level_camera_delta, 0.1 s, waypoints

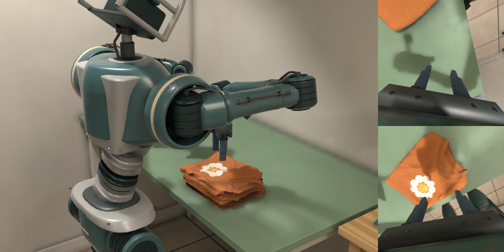R 95 618 1349, -1 100 2, 23 2 -97, 68. L -37 612 1614, -6 99 9, -99 -7 9, 46. Base. Camera 1579, 0 36 93, 100 1 0

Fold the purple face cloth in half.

R497501519504483501479 L500503514503495500500 B500500500
